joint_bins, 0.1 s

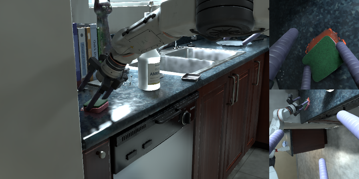R joints 135 67 57 142 69 32 55, 497 -50 230, 51 70 -50, 58 -71 -41, 116. L joints 107 50 57 83 58 53 12, 816 388 34, 60 11 -79, -23 -92 -31, 85. Torso joints 733. Camera 115 1074 349, 58 -77 -28, -80 -60 -2

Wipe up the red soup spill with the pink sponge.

128 128 128 128 128 128 128 255 123 121 131 112 138 125 117 187 128
